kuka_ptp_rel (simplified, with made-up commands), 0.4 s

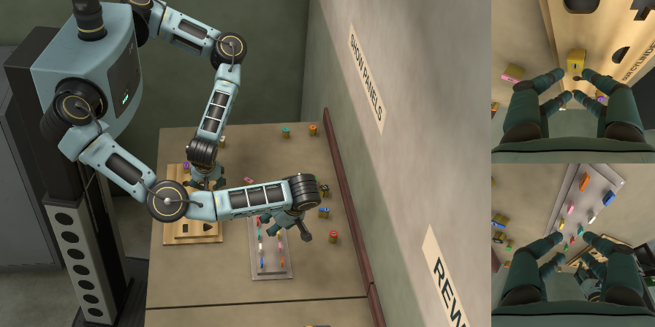R joints 54 19 -47 54 -110 99 -18, 527 -142 132, -29 32 -90, -75 -66 0, 27, tips 19 -22 131, 19 22 132, -19 21 131, -19 -21 131. L joints 72 5 -115 95 -104 90 -69, 297 46 62, -7 41 -91, -98 -22 -2, 23, tips 18 19 130, 19 -20 131, -19 -9 127, -19 9 127. Torso joints 851. Base. Camera 616 -1111 1255, -13 72 -68, 99 17 -1

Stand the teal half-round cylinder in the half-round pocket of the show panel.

R: PTP_REL {A1 -0.04, A2 0.06, A3 0.02, A4 0.07, A5 0.02, A6 0.01, A7 -0.02}
L: PTP_REL {A1 4.04, A2 15.18, A3 -0.21, A4 2.36, A5 1.39, A6 -2.76, A7 -5.72}
L: GRIP(54.6)
L: SET_thumb({thumb_x 0.0, thumb_y 9.2, thumb_z 0.3})
L: SET_index({index_x 0.0, index_y -8.4, index_z 0.4})
L: SET_middle({middle_x 0.0, middle_y -16.1, middle_z 2.7})
L: SET_ring({ring_x 0.0, ring_y 16.4, ring_z 3.1})
